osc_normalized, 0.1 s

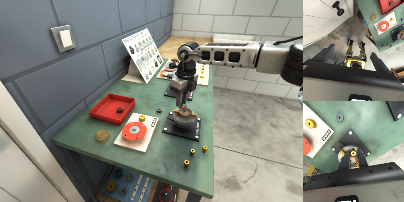R 502 -355 103, 0 0 -100, 29 -96 0, 24. L 380 136 457, 0 0 -100, 0 -100 0, 110. Base. Head -25 36. Camera 119 -37 460, 73 -34 -59, -42 -91 0

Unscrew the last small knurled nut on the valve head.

[-0.001, 0.000, -0.003, 0.001, 0.002, -0.352, 0.56, 0.000, 0.000, 0.000, 0.000, 0.000, 0.000, -1.00, 0.000, 0.000, 0.000, 0.000, 0.000]
